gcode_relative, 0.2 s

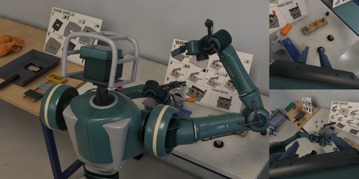R 347 -203 485, 44 69 -58, 71 -66 -25, 110. L 439 -157 115, 34 -58 -74, -86 -50 0, 36. Base. Camera -995 -629 1268, 74 37 -56, 41 -91 -6

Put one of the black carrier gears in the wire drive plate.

T2 G91 G1 X-13.9 Y-31.2 Z-27.4 A1.4 B1.2 C1.3 S35.7
